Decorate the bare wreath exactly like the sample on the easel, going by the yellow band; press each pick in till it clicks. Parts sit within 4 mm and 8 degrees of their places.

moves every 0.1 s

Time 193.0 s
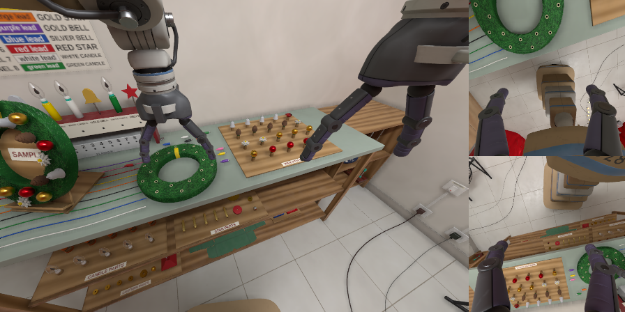C541 R548538294500600500400500493126t500426646i500574647e588476257 L471560317500600500600500508126t500575646i500426647e438488269 E496540

R499499499 L499499499
E510501
E536502
E570504
E600505
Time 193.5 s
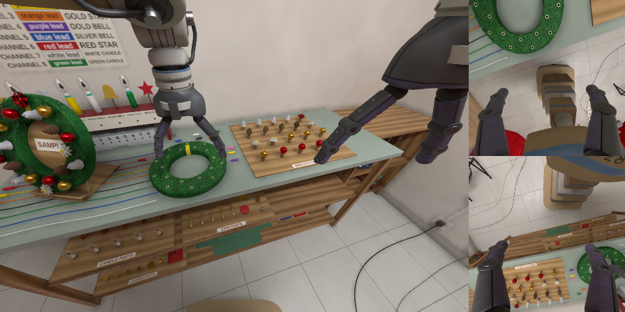C541 R555538289500600500400500504126t500426646i500574647e591476247 L481560320500600500600500497126t500575646i500426647e443488277 E502540

E614506
L499499498 E608506
E582505
hold
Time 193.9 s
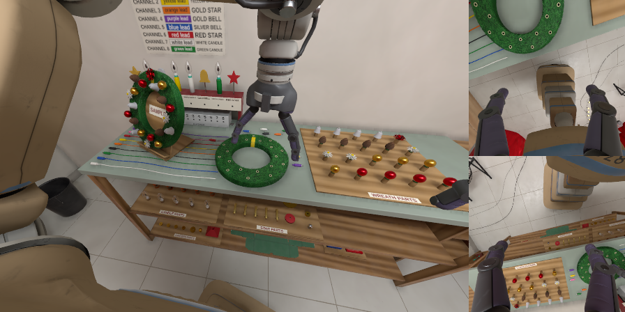C542 R576537261500600500411500547126t500426646i500574647e591476207 L523559320500600500589500454126t500575646i500426647e470487298 E528542

hold
hold
hold
hold
hold
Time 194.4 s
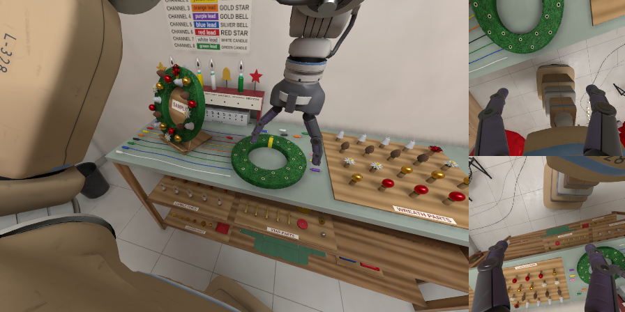C543 R579537255500600500415500553126t500426646i500574647e589475201 L530559319500600500585500447126t500575646i500426647e475487300 E532542

hold
E493502
E470507
E438515
E408523
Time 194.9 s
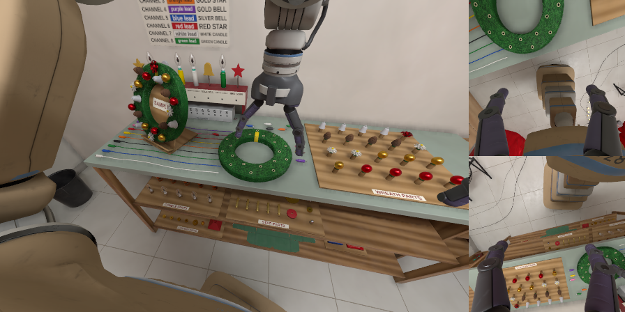C545 R574536266500600500409500541126t500426646i500574647e592475213 L517558322500600500592500460126t500575646i500426647e465486296 E524544

E394527
E401525
E430518
hold
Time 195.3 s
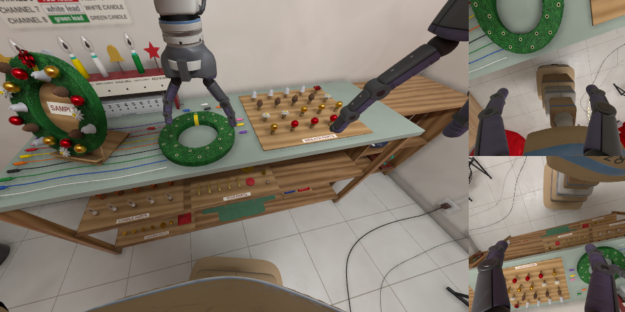C550 R555534290500600500400500504126t500426646i500574647e591473249 L481556321500600500600500497126t500575646i500426647e443484278 E502550

hold
hold
hold
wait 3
R500495498e499497501 L499495499e502497500
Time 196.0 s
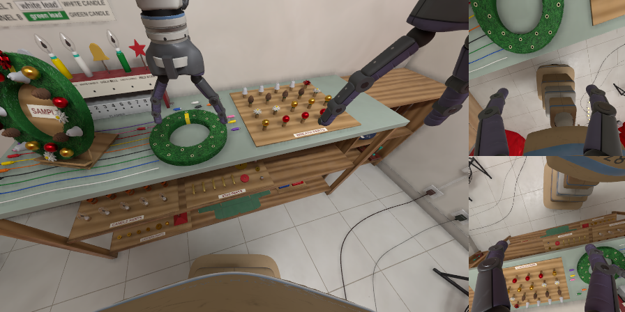C551 R553534292500600500400500501126t500426646i500574647e590472252 L478556321500600500600500500126t500575646i500426647e441484276 E500550

R500488498e499490500 L499488499e502489498
R499480498e498482499 L500479498e503481497
R499474498e495477498 L500474498e504476496
R499471499e493476498 L499472499e505476495
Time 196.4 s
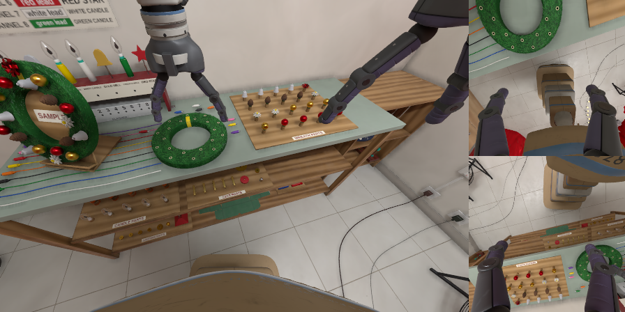C551 R553533293500600500400500501126t500426646i500574647e590472251 L478555321500600500600500500126t500575646i500426647e442483275 E500550

R499473499e495477500 L499474499e503476496
R499478499e498478502 L499478499e502478498
R499484499e504481505 L499484499e499480501
R499491499e504489505 L499491499e499487502
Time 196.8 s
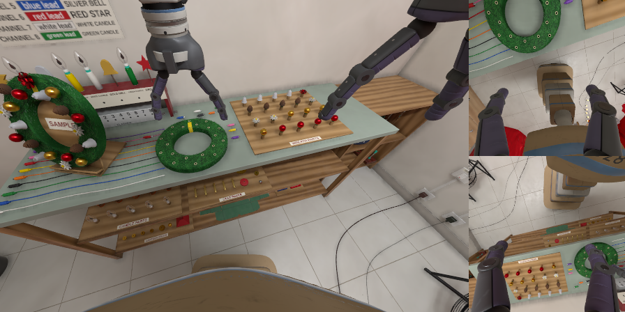C551 R553533294500600500400500501126t500426646i500574647e589472252 L478555323500600500600500500126t500575646i500426647e443483275 E500550

hold
hold
hold
hold
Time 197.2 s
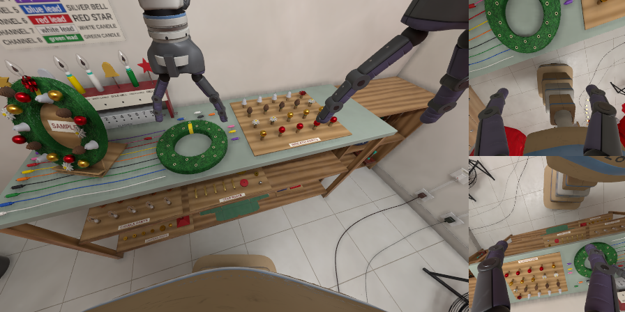C551 R553534294500600500400500501126t500426646i500574647e590472253 L478556323500600500600500500126t500575646i500426647e442483275 E500550

hold
L500500499
L501504499500498500500
L503510499500495499500
L505515499500491499500
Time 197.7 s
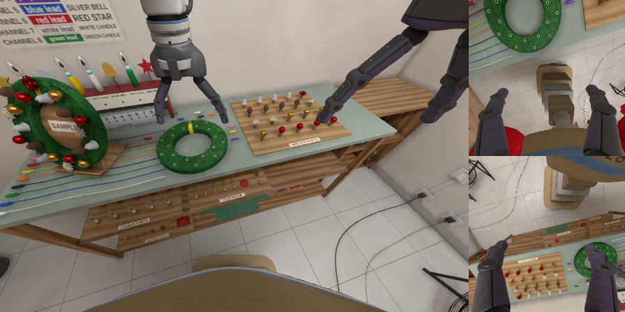C551 R553534294500600500400500501126t500426646i500574647e590472253 L479558323500600500600500503126t500575646i500426647e442484276 E500550

L507520500501488498500
L510525500501486498500
L512529498501483496500
L515531497501480495500e491524523
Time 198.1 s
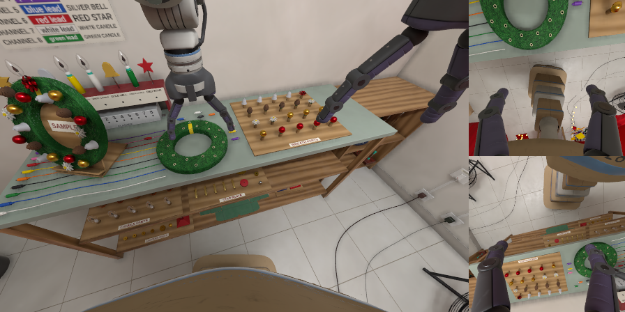C551 R553534294500600500400500501126t500426646i500574647e590472253 L483569323503600501597497523126t500575646i500426647e440490283 E500550

L517533497501476493500e489530526
L520533496501473492500e489533525
L522531496501470490500e487537524
L524528496500467487500e486541523
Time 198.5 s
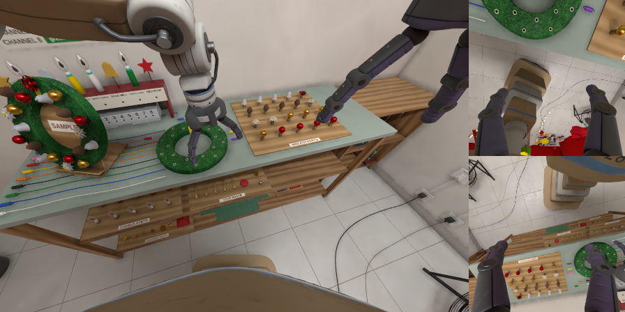C551 R553534294500600500400500501126t500426646i500574647e590472253 L492583322513599505581487558126t500575646i500426647e435503293 E500550

L524525497499463484500e483544521
L523520499498459481500e482549519
L521514503497456479500e481552515
L518509508495452476500e480555511
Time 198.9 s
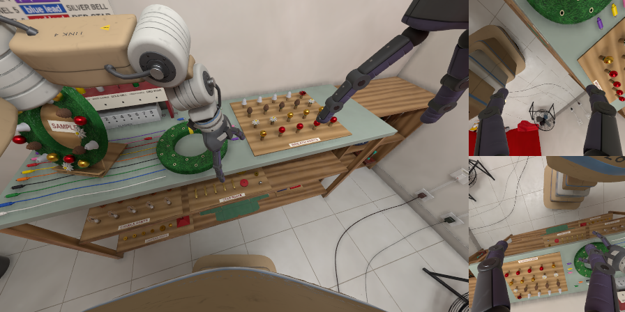C551 R553534294500600500400500501126t500426646i500574647e590472253 L502592323532594515531475592126t500575646i500426647e428522301 E500550

L515504512493449472500e481560506
L514497516491447467500e481561501
L517489519488445459500e484564495
L522477521484444450500e487564490
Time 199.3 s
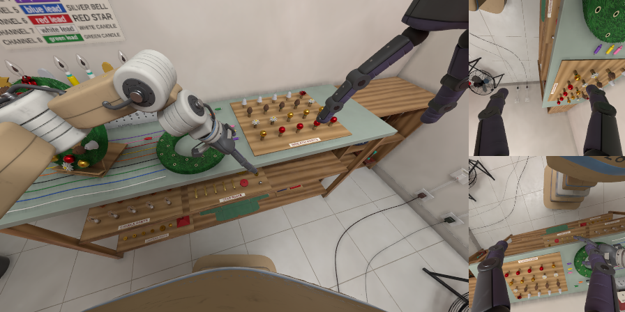C551 R553534294500600500400500501126t500426646i500574647e590472253 L510591330553576536450494586126t500574646i500426647e421547301 E500550

R500499499 L523464521480445441500e491564484
L516454521475445434500e496564479
L499451524470445429500
L478460524467447431500
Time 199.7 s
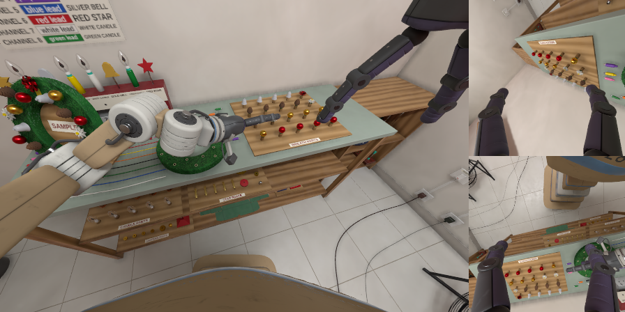C551 R553534294500600500400500501126t500426646i500574647e590472253 L516574341564539566436574519126t500574646i500426647e420572294 E500550

L459476522465449434500
L446494518464451438500
L439511510465454444500
L438524501465456449500
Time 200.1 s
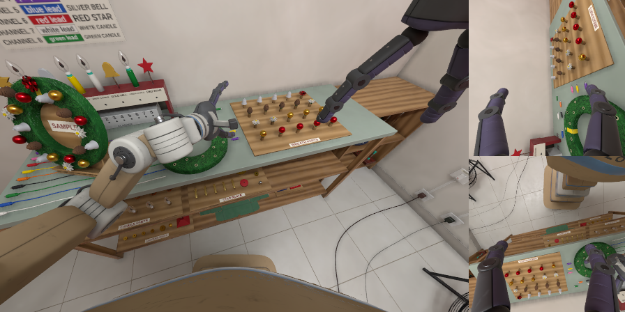C551 R553534294500600500400500501126t500426646i500574647e590472253 L495572349539534586524586455126t500574646i500426647e424593279 E500550

L443532493467458455500
L452535486470463462500
L460536482474467468500e494511483
L468534480477472473500e495509485
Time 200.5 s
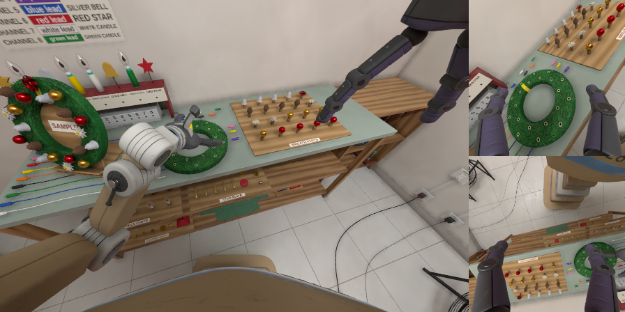C551 R553534294500600500400500501126t500426646i500574647e590472253 L473588344518556581585532458126t500574646i500426647e425602267 E500550

L476528480481477479500
L484521483485482484500
L490513488490488490500
L496506493495494495500
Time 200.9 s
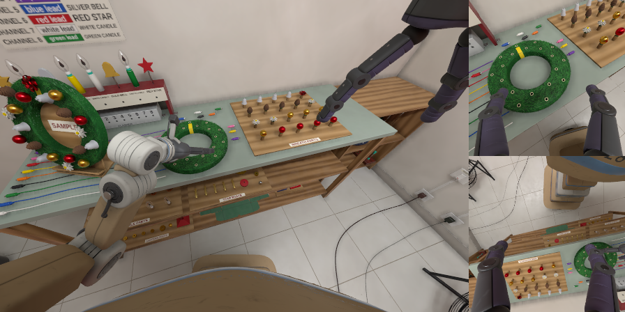C551 R553534294500600500400500501126t500426646i500574647e590472253 L465598338514570570598502479126t500574646i500426647e424605261 E500550

hold
hold
hold
hold
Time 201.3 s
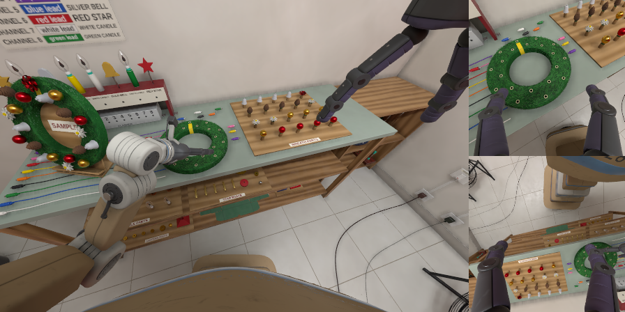C551 R553534294500600500400500501126t500426646i500574647e590472253 L465599337513570570598500481126t500574646i500426647e424605261 E500550

L500498499500500500500
L500497499
hold
hold
L500498498
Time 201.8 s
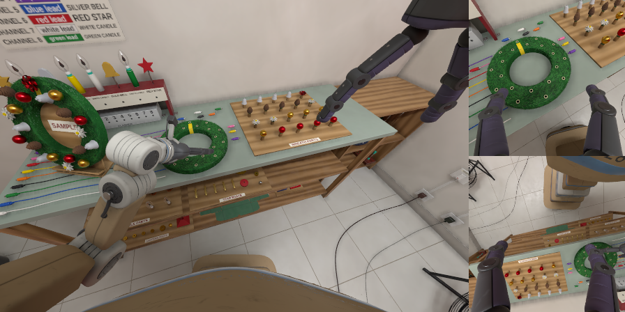C551 R553534294500600500400500501126t500426646i500574647e590472253 L465599337513571570598500481126t500574646i500426647e424605262 E500550

hold
hold
hold
R499501500500499500500
R497503502500498500500
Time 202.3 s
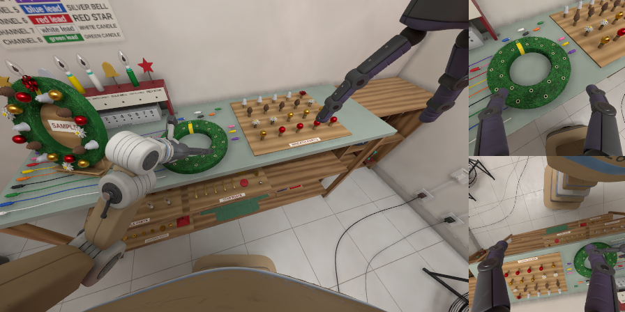C551 R553534295500600500400500500126t500426646i500574647e590472253 L465598337513571570598500481126t500574646i500426647e424605262 E500550

R496506504501497500500
R494509506501496501500e504506515
R493511507501495501500e505509519
R491513509501494502500e504511521
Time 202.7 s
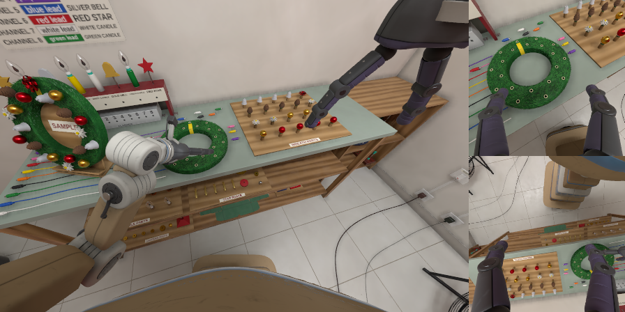C551 R550539298499600501400500493126t500426646i500574647e591475258 L465599337513571570598500481126t500574646i500426647e424605261 E500550

R489516510501493503500e505513522
R486518511502493504500e506515525
R484518512503493505500e507518526
R481520513503492507500e508522528
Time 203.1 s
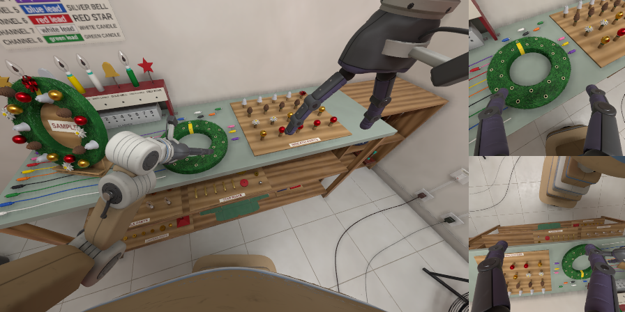C551 R544547303493600503402494483126t500426646i500574647e593481268 L465598337513571570598500481126t500574646i500426647e424605261 E500550

R478520514503492509500e509526529
R475520514504494511500e511529530
R473519513505495513500e512533529
R470517514505497516500e513538528
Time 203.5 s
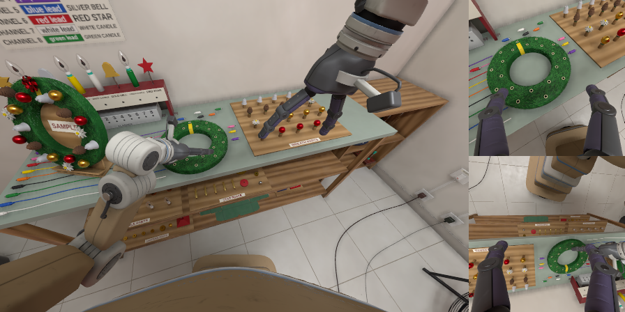C551 R533556309477597507406480473126t500426646i500574647e597492280 L465599337513571570598500481126t500574646i500426647e424605261 E500550

R469515515505499518500e514542526
R469512516505501520500e514546524
R471508518505504522500e515550521
R475504520504507524500e516554517
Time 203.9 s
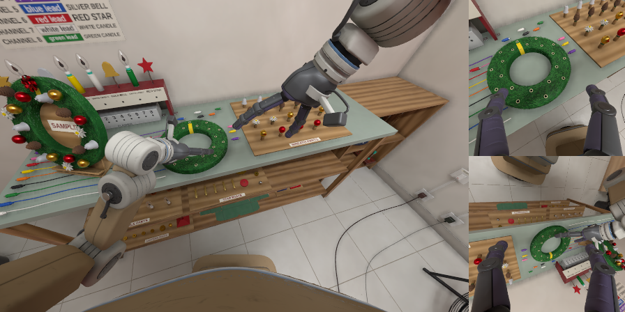C551 R520560317452586514414456474126t500426646i500574647e602510290 L465598336513571570598500481126t500574646i500426647e424605261 E500550

R479501522502510525500e516555512
R484501523499511526500e517559507
R489501525496511527500e517560502 Le501500500
R496503528492511528500e517560496
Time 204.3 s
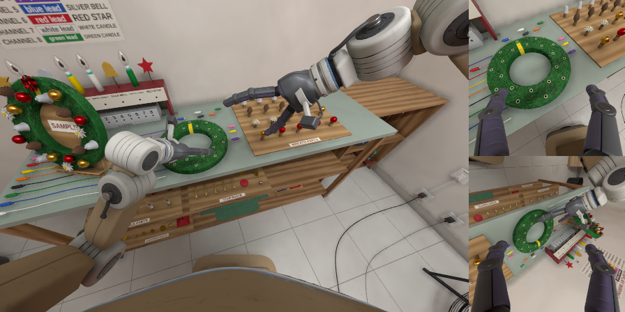C551 R513560328426564520433427488126t500426646i500574647e608533293 L465598336513571570598500481126t500574646i500426647e424605261 E500550

R503506531490511528500e517560489
R513512535490510528500e516559483 L500499499
R522518538492511527500e515557478
R531526540493514526500e513555473
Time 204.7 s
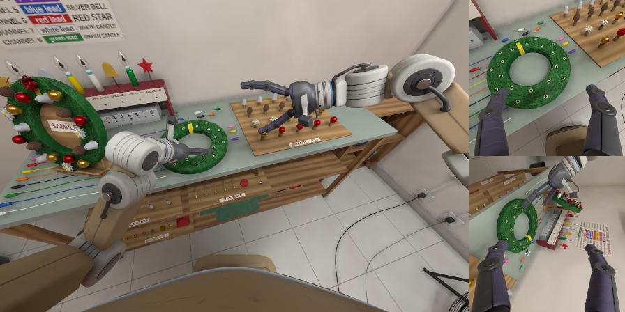C551 R519566343410536526465407508126t500426646i500574647e615556287 L465598336513571570598500481126t500574646i500426647e424605261 E500550

R535535538494516525500e510554469
R530542529494517523500
R520549518493517523500
R506550507492517524500
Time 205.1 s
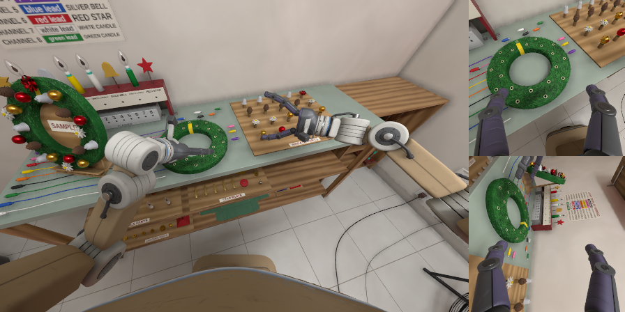C551 R530583355411510544501402522126t500425646i500574647e617577274 L465598336513571570598500481126t500574646i500426647e424605261 E500550

R493549499489519526500e479553464
R489541502484525527500e469551463
R496525515479532525500e463544469
R508507526476535520500
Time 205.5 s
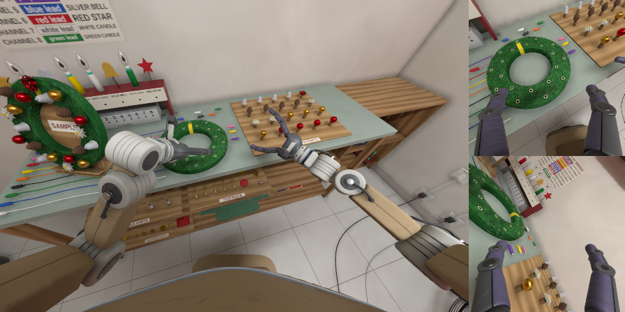C551 R529597360433496574544418536126t500425646i500574647e606597260 L465598337513571570598500481126t500574646i500426647e424605261 E500550

R516494529477532515500
R520489524478527512500
R523489518479524511500
R524489512479522512500
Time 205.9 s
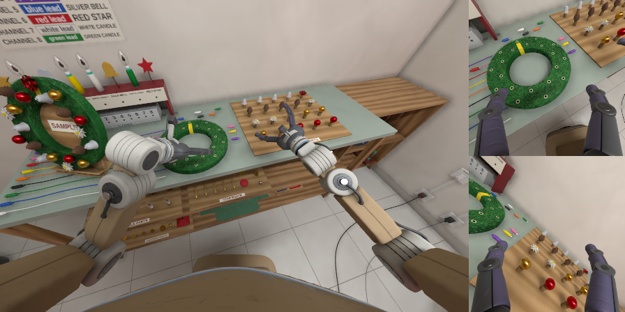C551 R540595370464514592570439537126t500425646i500574647e596602259 L465598337513571570598500481126t500574646i500426647e424605261 E500550

R522491505480521512500e476504508
R521493499481520512500e476503507
R519496494481518512500e478502507
R517497490482516512500
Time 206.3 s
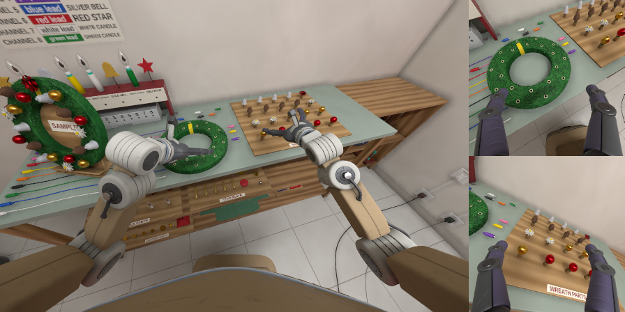C551 R550595370484536592588463529126t500425646i500574647e588604261 L465599337513571570598500481126t500574646i500426647e424605261 E500550

R515498487482515512500
R512499485484514511500
R509500483485512510500
R507500483486511509500
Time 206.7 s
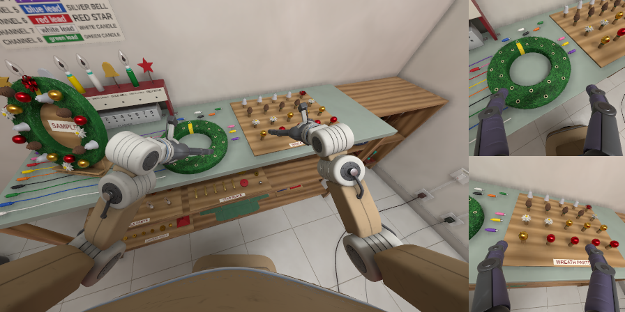C551 R555597363494554584597483518126t500425646i500574647e581604262 L465599337513571570598500481126t500574646i500426647e424605261 E500550

R505500483487510508500
R504499484489508507500
R502500484490506507500
R501500486491505506500
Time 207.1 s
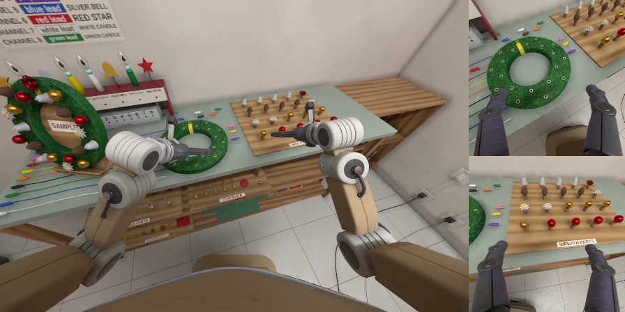C551 R557599356496566575599496510126t500425646i500574647e578604264 L465599337513571570598500481126t500574646i500426647e424605261 E500550

R501500489493505504500
R501499492495503503500
R500499494497502502500
hold
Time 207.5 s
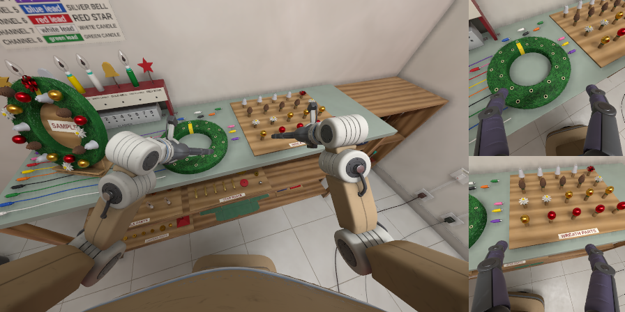C551 R557599353496571571600500505126t500425646i500574647e577604265 L465599337513571570598500481126t500574646i500426647e424605261 E500550

R500498499
hold
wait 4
R500497498
hold
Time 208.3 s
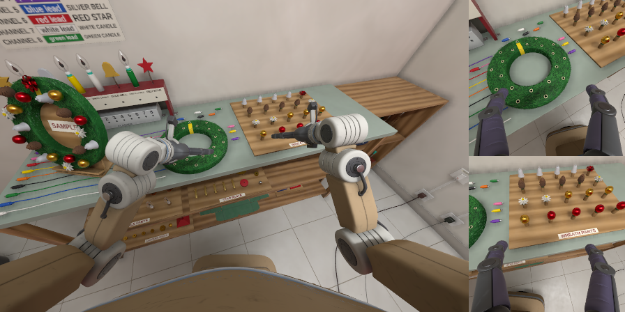C551 R557599353496571571600500505126t500425646i500574647e577603265 L465599337513571570598500481126t500574646i500426647e424605261 E500550

hold
R500499500t500501500i500499500 L501499500t500499500i500501500
R500502509t500512500i500488500 L506502505t500488500i500512500
R501505520 L511506511500501500500
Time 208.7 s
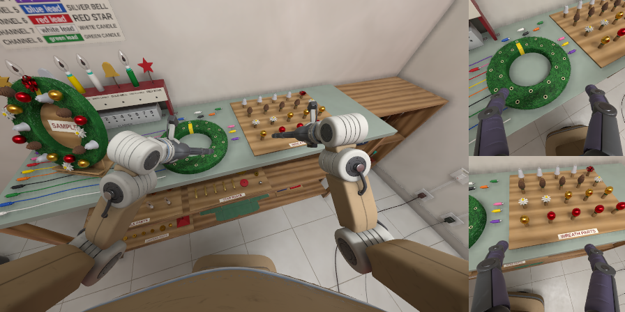C551 R557599355496571571600500505124t500429647i500570647e577603266 L466599338513571570598500481125t500571647i500430647e424605262 E500550

R501508532500501500500t500510499i500489499 L516509515t500490500i500511500
R501510541500502500500t500507499i500490499 L518510517500502500500t500493500i500511500
R502511545t500506500i500489500 L518510517t500494500i500511500
R502511547501501500500t500506500i500488500 L519511517500502500500t500495500i500511500
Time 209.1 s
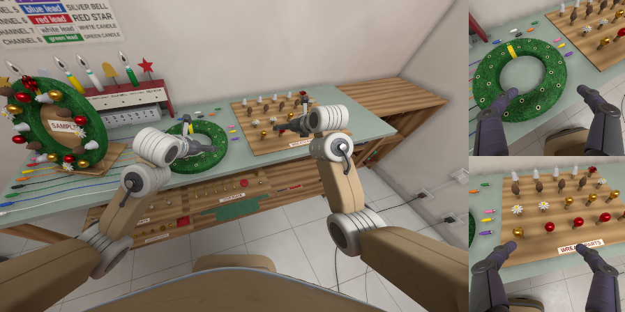C551 R558604371497571570600500504096t500442646i500555646e572598273 L473604345514571569598500479096t500558647i500445647e428603265 E500550

R502511545501501499500t500506500i500487500e495478526 L518511517500502500500t500494500i500511500
R502510542501502499500t500507500i500488500 L518510517t500493500i500511500
R502508534t500508500i500488500 L516508515501502500500t500492500i500511500
R501505523t500508500i500488500 L512506511t500492500i500512500
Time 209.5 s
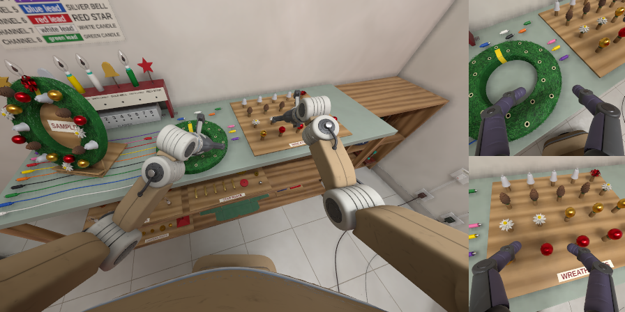C551 R559609388499572570600499502073t500450646i500540647e570589283 L480608352516571568597501477075t500550647i500458647e433602268 E500550

R500501511t500508500i500495500 L507503505t500492500i500510500
Rt500508500i500495500 Lt500492500i500505500
Rt500509500 Lt500493500i500503500
Rt500503500i500494499 Lt500494500
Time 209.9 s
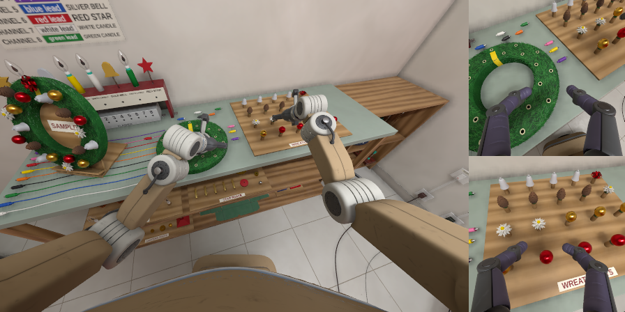C551 R559610391499571570600499502056t500461646i500533647e569587285 L482610354516571569597501477057t500540647i500466647e434601268 E500550

Rt500514498i500477494 Lt500492499i500515497
Rt500505500i500501500 Lt500496500i500501500
Rt500503500i500500501 Lt500492499i500509498 B501498501
Rt500498501i500511503 Lt500499500i500494501 B503493504
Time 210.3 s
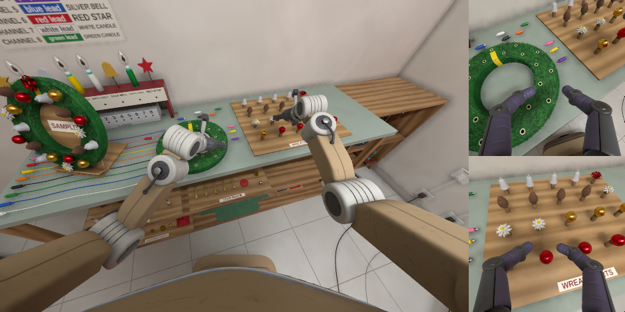C551 R559609392499571571600499502041t500469646i500526646e569587285 L482610354516571569597500476043t500533646i500473646e434601268 E500550

Ri500506501 B507485508
B511477512
Li500497500 B514469516
B518462520
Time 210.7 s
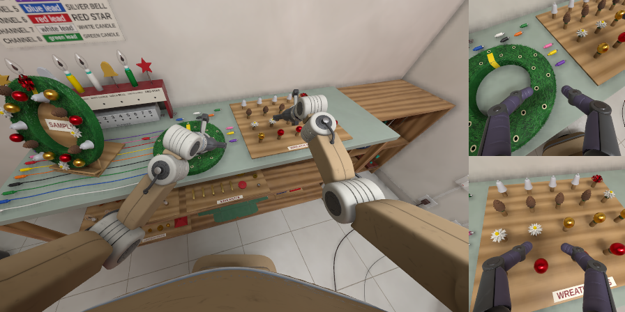C551 R559610392499571570600499502047t500468646i500532647e570587285 L482610354516571569597500476047t500533646i500469647e435601268 E500550

B522455524
B524450527
B526445530
B529440533
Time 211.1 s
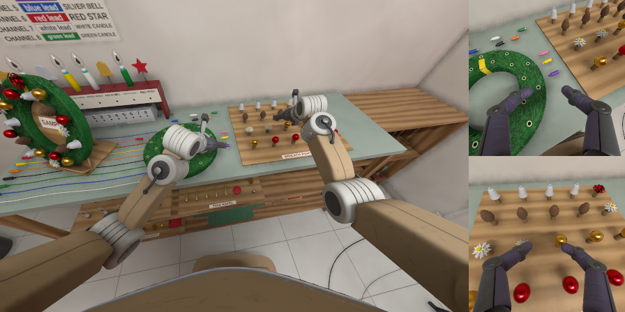C551 R559609392499571571600499502047t500468646i500532647e570587285 L482610354516571569597500476048t500533646i500468646e435601269 E500550

B531437534
B532435535
B532435535
B533433536
